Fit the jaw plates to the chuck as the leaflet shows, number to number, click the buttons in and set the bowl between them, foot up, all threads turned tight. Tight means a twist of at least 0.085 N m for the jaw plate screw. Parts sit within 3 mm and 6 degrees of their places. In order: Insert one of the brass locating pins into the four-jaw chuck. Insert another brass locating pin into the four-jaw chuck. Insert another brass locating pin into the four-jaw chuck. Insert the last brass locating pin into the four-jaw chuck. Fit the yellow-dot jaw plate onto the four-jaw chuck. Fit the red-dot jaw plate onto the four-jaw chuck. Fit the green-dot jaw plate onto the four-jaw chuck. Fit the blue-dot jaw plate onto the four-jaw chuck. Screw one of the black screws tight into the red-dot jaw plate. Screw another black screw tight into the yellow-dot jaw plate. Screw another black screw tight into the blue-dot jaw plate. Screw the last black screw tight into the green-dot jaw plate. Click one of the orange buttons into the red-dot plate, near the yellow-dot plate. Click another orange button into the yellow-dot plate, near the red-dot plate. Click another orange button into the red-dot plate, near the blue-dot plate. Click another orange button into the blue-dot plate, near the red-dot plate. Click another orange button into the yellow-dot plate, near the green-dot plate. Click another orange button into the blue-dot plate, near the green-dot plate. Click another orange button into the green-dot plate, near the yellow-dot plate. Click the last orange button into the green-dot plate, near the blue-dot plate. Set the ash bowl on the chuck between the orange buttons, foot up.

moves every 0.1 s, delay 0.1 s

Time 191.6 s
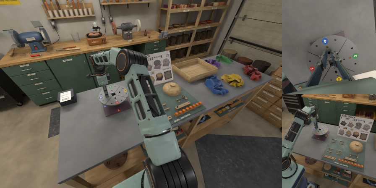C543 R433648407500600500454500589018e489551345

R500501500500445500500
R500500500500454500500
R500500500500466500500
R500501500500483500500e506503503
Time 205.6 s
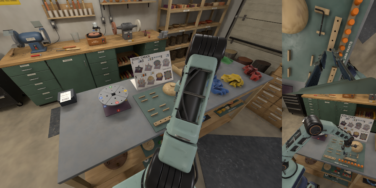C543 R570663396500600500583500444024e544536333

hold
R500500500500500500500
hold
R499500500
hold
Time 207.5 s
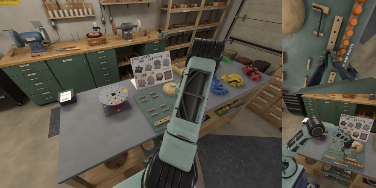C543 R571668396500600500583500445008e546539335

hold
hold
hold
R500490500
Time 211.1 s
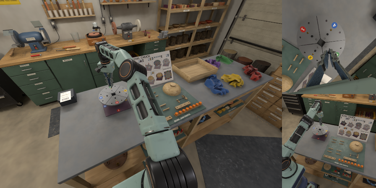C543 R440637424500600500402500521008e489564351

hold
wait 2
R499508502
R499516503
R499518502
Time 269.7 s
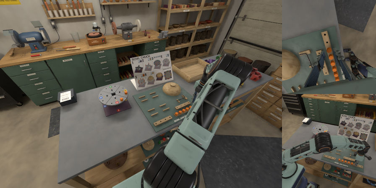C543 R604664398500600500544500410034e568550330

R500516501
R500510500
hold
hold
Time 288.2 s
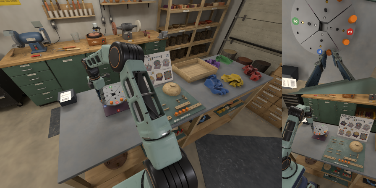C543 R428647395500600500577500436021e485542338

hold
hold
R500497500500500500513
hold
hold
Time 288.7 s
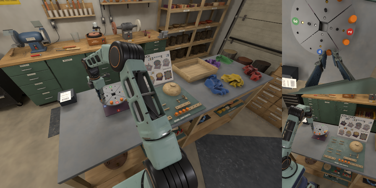C543 R428647395500600500577500436022e486541337

hold
hold
R500501500
hold
hold
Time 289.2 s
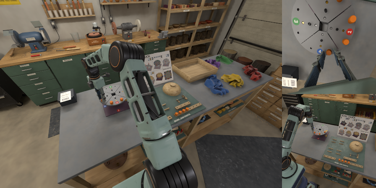C543 R428646395500600500577500436034e486541337

hold
R500488500
R504477500
R523477499500501500500e519483494
R545487499499503500500e531478493
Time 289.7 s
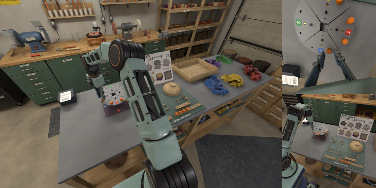C543 R429641395500600501577501436034e487539336

R560495500499505500500e536476491
R566501499500505500500e536478490
R567505498500505499500e535481489
R567505499499505499500
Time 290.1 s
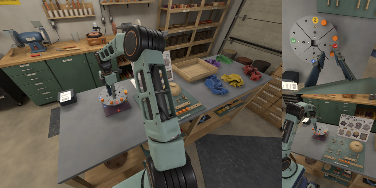C543 R452638394499600500573501432034e501529332

R566506499499505499500
R568508499500505499500
R567510499500505500500
R565512499499505500500
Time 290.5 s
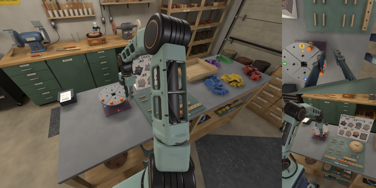C543 R477640394500600500568500427034e515523327

R565513500499505499500e529500497
R565513499500505499500
R567513499500505500500
R567513499500505500500
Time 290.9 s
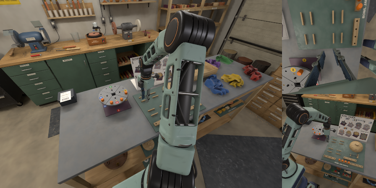C543 R509646393500600500562500421034e527522325

R566513500500505499500
R565513500500505499500
R566513499500505499500e531511500
R566513499500505500500
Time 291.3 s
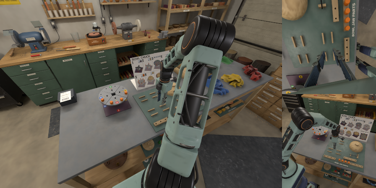C543 R538652392500600500556500417034e539525325

R567513499500505500500
R566513499500505499500
R563512499500505499500
R560511499501505499500
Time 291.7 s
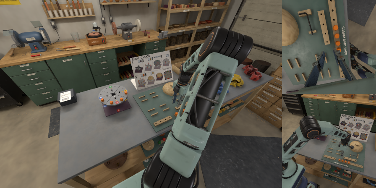C543 R563657392499600500550500413034e552531325

R546509500501504500500
R529505500
R514502500500501499500e508505499
R504501500
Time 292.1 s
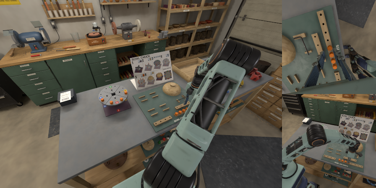C543 R587661391499600500544500410034e562538325

hold
hold
hold
hold
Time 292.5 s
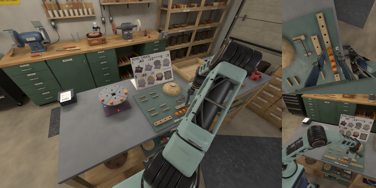C543 R588662391500600500544500410034e563539325

hold
R500508500
R500516499
R500519499
R500517500
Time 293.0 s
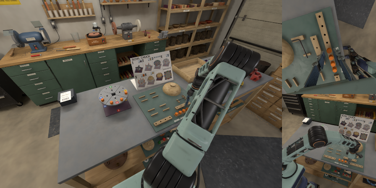C543 R589665391500600500544500410034e563540326

R500510500
hold
hold
R500500500500500500476
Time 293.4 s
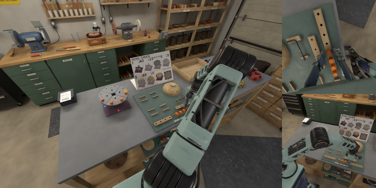C543 R588670391500600500544500410034e564543327

hold
hold
hold
hold
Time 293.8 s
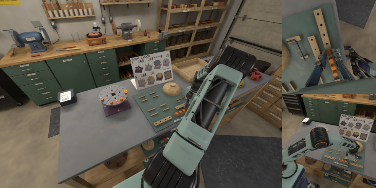C543 R588670391500600500544500410021e564543328

hold
hold
hold
R500489500
R498478501
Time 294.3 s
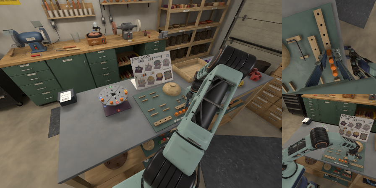C543 R588670391500600500544500410021e564543328

R484471504
R468472509500499500500
R452477515500498500500
R444485517499498500500e476490506
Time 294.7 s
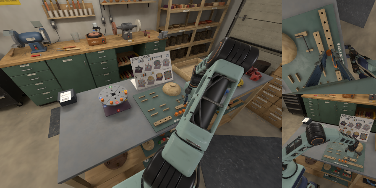C543 R582659393500600500544500410021e558536325

R441488517499498500500
R441488518500498500500
R440488518500498501500
R441488518500498501500
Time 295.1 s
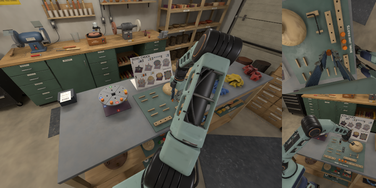C543 R557653401501600500547500412021e547532329

R441488518
R441488518500498500500
R441488518
R441488518500498501500
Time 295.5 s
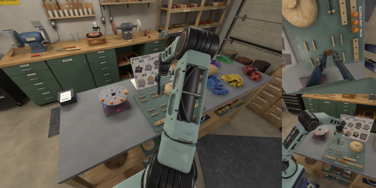C543 R531647409500600500549499413021e535532333

R441487518501498501500e476507511
R442487518501498501500e476510512
R441488518500498500500e473513513
R441489518500498500500
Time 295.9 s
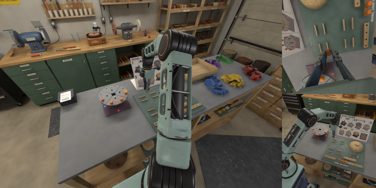C543 R506642417500600500552500414021e523535338

R440490518500498500500
R441491518501498501500
R443493517501498501500
R448495516
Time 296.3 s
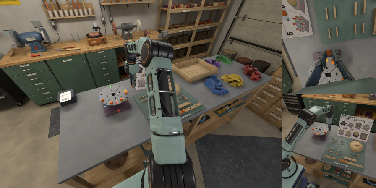C543 R480637425500600499555500416021e509544345

R460498513
R473499508501499500500
R488499504
hold
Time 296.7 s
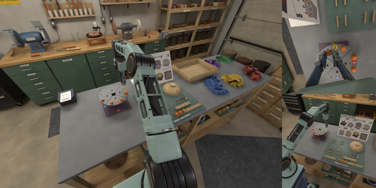C543 R462636430500600500556500417021e496556349

R500500501
hold
hold
hold
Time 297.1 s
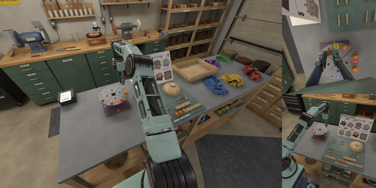C543 R461636431500600500556500417021e495557350

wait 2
R500509500
R500517501
R500520501
R500518501
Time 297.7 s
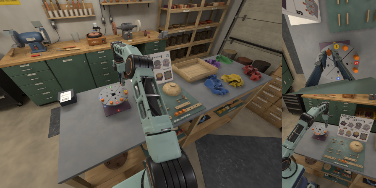C543 R461640431500600500556500417021e495558350

R500515500
R500512500
R500506500
R500502500
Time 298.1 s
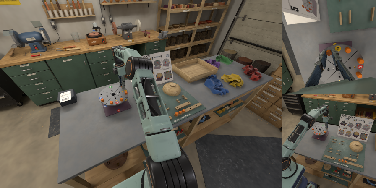C543 R461647431500600500556500417021e495560351

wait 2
R500505500
R500509500
R500513500
R500517500499500500500
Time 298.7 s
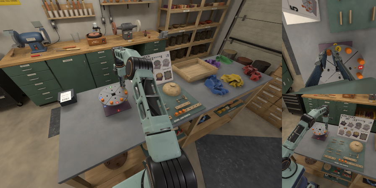C543 R461647431500600501556501417021e495560352

R500518500
R499516500
R500508500
R500500500
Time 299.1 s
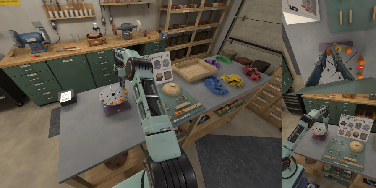C543 R461647432500600501556501417021e495561352

R500498500
hold
hold
R500498500500500500513
